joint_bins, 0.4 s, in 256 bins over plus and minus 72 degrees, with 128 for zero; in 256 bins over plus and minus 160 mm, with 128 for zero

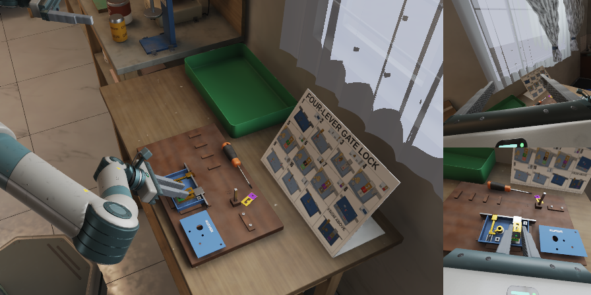R joints 49 82 -93 135 1 -69 -74, 474 -488 70, 67 -29 -69, -39 -92 0, 23. L joints 91 33 -79 134 21 -47 -111, 557 -101 512, 56 -83 -7, -83 -55 -12, 128. Torso joints 776. Base. Camera -52 -1135 1125, 51 47 -72, 67 -74 0

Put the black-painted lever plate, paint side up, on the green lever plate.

128 128 128 128 128 128 128 0 128 128 128 128 128 128 128 255 128 128 128 128
